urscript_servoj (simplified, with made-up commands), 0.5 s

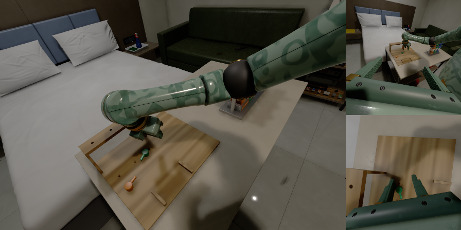R joints 28 39 -20 78 72 -135 -6, 423 -489 106, -18 -37 -91, -87 49 -3, 44. L joints 38 51 -25 125 -93 69 -54, 395 108 425, 14 -93 -35, -99 -13 -6, 110. Torso joints 434. Base. Camera 350 -117 509, -1 -74 -67, -99 12 -12
right: servoj([0.4948, 0.6810, -0.3529, 1.3683, 1.2560, -2.3487, -0.0974])
right: rq_move(152)
left: servoj([0.6668, 0.8898, -0.4306, 2.1810, -1.6276, 1.2088, -0.9424])
left: rq_move(0)
set_torso([0.434])
set_base([0.000, 0.000, 0.0000])

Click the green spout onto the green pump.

right: servoj([0.6884, 0.5453, -0.4786, 1.0728, 1.0910, -2.1628, -0.2934])
